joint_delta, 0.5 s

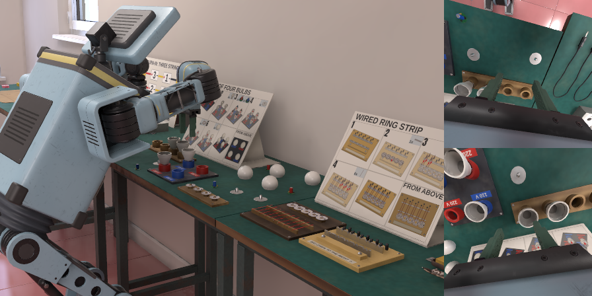R joints 135 -5 -97 67 105 -88 75, 524 88 114, -1 0 -100, 7 100 0, 62. L joints 125 61 -76 123 100 -103 58, 427 278 138, 0 -1 -100, 7 100 -1, 62. Torso joints 324. Base. Camera -726 -1790 603, 58 78 -24, 80 -60 1

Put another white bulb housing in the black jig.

R490455484459501519501500 L495510499503494502492500 B500500500
